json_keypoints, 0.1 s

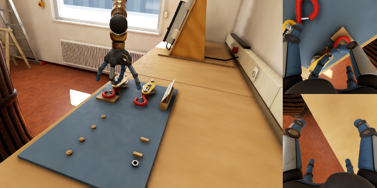R 353 -670 1252, 1 0 -100, 17 -99 1, 195, tips 0 -110 179, 109 0 179, 0 109 179, -109 0 179. L 559 186 1043, 0 0 -100, -16 -99 0, 15, tips 0 17 162, 116 0 177, 0 -18 162, -116 0 177. Base. Camera 771 -603 1416, -9 88 -47, 99 15 8
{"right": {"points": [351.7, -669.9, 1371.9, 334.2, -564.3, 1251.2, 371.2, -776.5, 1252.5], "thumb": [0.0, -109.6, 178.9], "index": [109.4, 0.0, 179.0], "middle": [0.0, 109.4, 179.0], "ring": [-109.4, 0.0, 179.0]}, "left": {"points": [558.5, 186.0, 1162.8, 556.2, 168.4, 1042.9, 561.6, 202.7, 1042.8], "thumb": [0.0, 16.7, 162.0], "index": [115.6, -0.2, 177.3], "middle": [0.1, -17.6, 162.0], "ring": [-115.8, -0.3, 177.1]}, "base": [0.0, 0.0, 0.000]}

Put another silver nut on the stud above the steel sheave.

{"right": {"points": [351.7, -669.0, 1372.3, 334.2, -563.7, 1251.4, 371.2, -775.9, 1253.1]}, "left": {"points": [549.4, 236.7, 1165.3, 549.1, 226.6, 1045.3, 549.7, 246.6, 1045.3], "thumb": [0.0, 13.9, 160.2], "index": [116.0, -0.2, 177.0], "middle": [0.1, -12.7, 158.6], "ring": [-115.7, -0.3, 177.2]}, "base": [-0.1, 0.1, 0.000]}
